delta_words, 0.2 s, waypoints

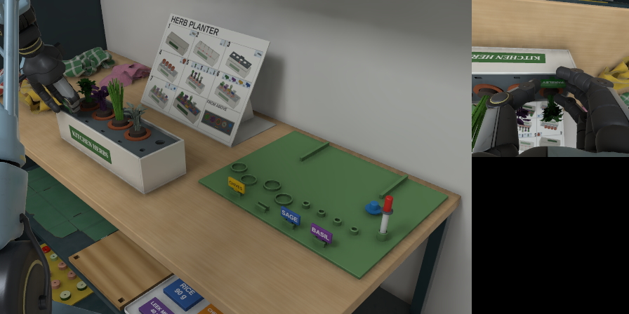R -448 532 1172, 20 92 34, -72 -9 68, 44, tips 0 -29 175, 30 19 175, 0 38 179, -30 19 175. Base. Camera 662, 0 51 86, 100 0 0

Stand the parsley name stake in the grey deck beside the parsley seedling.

R right 7 down 1 away 5 tipnear 6 tipleft 6 close 14t500514496i500500500m500478495r500500500
